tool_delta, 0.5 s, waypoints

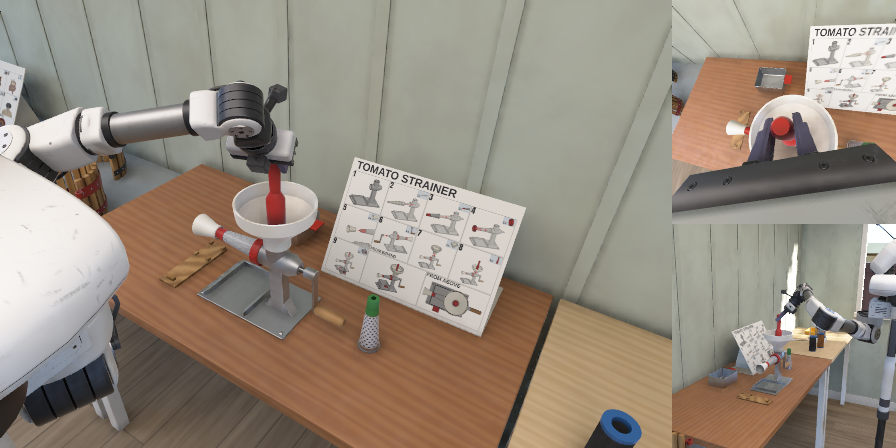R -101 439 828, 13 75 65, 98 0 -19, 25. Base. Camera 814, 2 57 82, 100 -4 0

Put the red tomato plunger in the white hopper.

R491500509500500500475 B500500500
